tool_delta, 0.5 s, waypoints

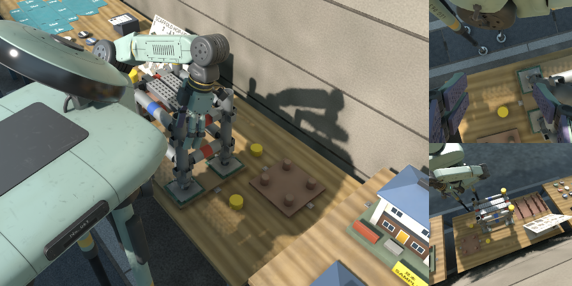R -74 656 717, -27 96 -11, -40 0 92, 80. Base. Camera 1770, 0 69 72, 100 0 0

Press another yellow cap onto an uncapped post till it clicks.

R500500500 B467408516
